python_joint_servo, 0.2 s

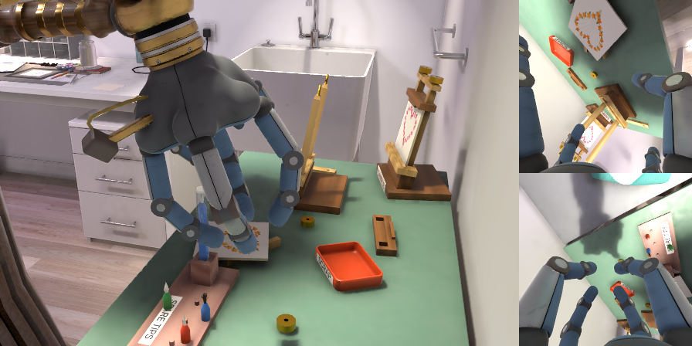R joints 83 54 -123 133 26 -83 -39, 494 -244 1018, 35 0 -94, -14 99 -5, 50, tips 0 -35 179, 34 0 178, 1 34 178, -34 0 179. L joints -7 -37 -5 132 -6 -56 17, 430 166 958, 63 -8 -78, -78 -12 -62, 129, tips 0 75 179, 146 0 157, 0 -74 179, -140 0 163. Torso joints 587. Camera 555 -733 1283, -8 92 -39, 100 9 1
right.servo_j([1.447, 0.948, -2.149, 2.318, 0.446, -1.456, -0.678])
right.gripper.move(0.050)
right.move_thumb(0.000, -0.035, 0.179)
right.move_index(0.034, 0.000, 0.178)
right.move_middle(0.001, 0.034, 0.178)
right.move_ring(-0.034, 0.000, 0.179)
left.servo_j([-0.129, -0.646, -0.079, 2.304, -0.097, -0.978, 0.295])
left.gripper.move(0.129)
left.move_thumb(0.000, 0.075, 0.179)
left.move_index(0.146, 0.000, 0.157)
left.move_middle(0.000, -0.074, 0.179)
left.move_ring(-0.140, 0.000, 0.163)
torso.move(0.587)

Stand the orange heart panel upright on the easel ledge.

right.servo_j([1.447, 0.947, -2.149, 2.317, 0.447, -1.456, -0.679])
left.servo_j([-0.183, -0.623, -0.080, 2.303, -0.128, -1.059, 0.211])
left.move_thumb(0.000, 0.074, 0.179)
left.move_middle(0.000, -0.075, 0.179)
left.move_ring(-0.146, 0.000, 0.157)
